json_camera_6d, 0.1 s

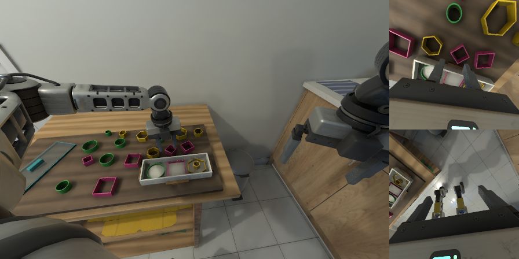R 253 77 297, 0 75 66, 92 26 -30, 110. L -106 66 559, 1 76 65, 96 -19 21, 44. Base. Camera 1292, 0 -75 -66
{"right": {"position": [0.253, 0.077, 0.297], "rotation": [0.399, -0.602, 0.692, 0.917, 0.263, -0.301], "gripper": 0.110}, "left": {"position": [-0.106, 0.066, 0.559], "rotation": [-0.280, -0.626, 0.727, 0.960, -0.188, 0.208], "gripper": 0.044}, "base": [0.000, 0.000, 0.000]}

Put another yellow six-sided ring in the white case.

{"right": {"position": [0.253, 0.077, 0.297], "rotation": [0.400, -0.602, 0.692, 0.917, 0.262, -0.301], "gripper": 0.110}, "left": {"position": [-0.155, 0.050, 0.578], "rotation": [-0.347, -0.614, 0.709, 0.938, -0.225, 0.264], "gripper": 0.044}, "base": [0.000, 0.000, 0.000]}
